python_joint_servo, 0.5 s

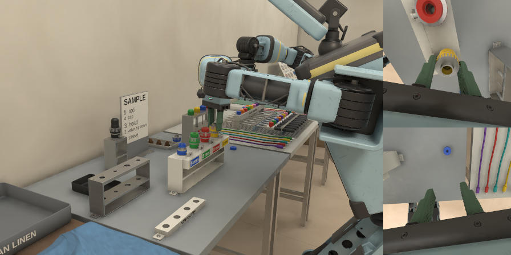R joints 135 64 -90 118 -75 100 -125, 423 -310 244, 0 0 -100, 0 -100 0, 44. L joints 123 -3 -93 75 97 -89 131, 487 -89 159, 0 0 -100, 81 -59 0, 37. Torso joints 405. Base. Camera 136 1186 501, 32 -91 -26, -94 -33 2
right.servo_j([2.350, 1.124, -1.575, 2.057, -1.316, 1.752, -2.185])
right.gripper.move(0.044)
left.servo_j([2.150, -0.055, -1.625, 1.306, 1.693, -1.547, 2.293])
left.gripper.move(0.037)
torso.move(0.405)
base.move(0.000, 0.000, 0.000)

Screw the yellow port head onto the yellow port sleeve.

right.servo_j([2.350, 1.125, -1.575, 2.056, -1.316, 1.752, -2.186])
left.servo_j([2.128, -0.056, -1.604, 1.302, 1.671, -1.564, 1.189])
left.gripper.move(0.027)
